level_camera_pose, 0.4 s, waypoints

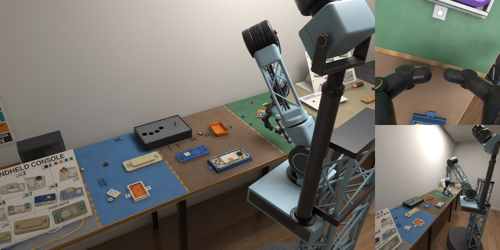R 451 1047 1528, 1 100 1, 64 0 -77, 16, tips 0 -21 158, 30 124 157, 0 19 160, -30 124 157. Base. Camera 1115, -1 55 84, 100 3 0
R613762632501600501564500423016t500500500i500500500m500500500r500500500 B500500500

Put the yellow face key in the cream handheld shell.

R594747628500600504575502434016t500501500
